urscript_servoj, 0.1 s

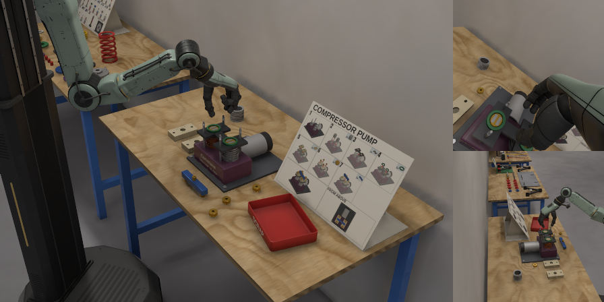R joints -17 2 116 20 -86 -30, 495 217 234, 0 0 -100, 62 78 0, 44, tips 20 25 149, 30 88 150, 8 87 150, -13 48 79. Torso joints 829. Base. Camera 1029 -1315 1103, -27 80 -54, 95 31 -1
servoj([-0.2963, 0.0317, 2.0233, 0.3521, -1.5054, -0.5268])
rq_move(158)
set_thumb([0.020, 0.025, 0.149])
set_index([0.030, 0.088, 0.150])
set_middle([0.008, 0.087, 0.150])
set_ring([-0.013, 0.048, 0.079])
set_torso([0.829])
set_base([0.000, 0.000, 0.0000])

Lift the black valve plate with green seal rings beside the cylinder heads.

servoj([-0.2813, 0.0178, 1.9568, 0.3581, -1.4325, -0.5692])
set_index([0.030, 0.087, 0.150])
set_middle([0.008, 0.088, 0.150])
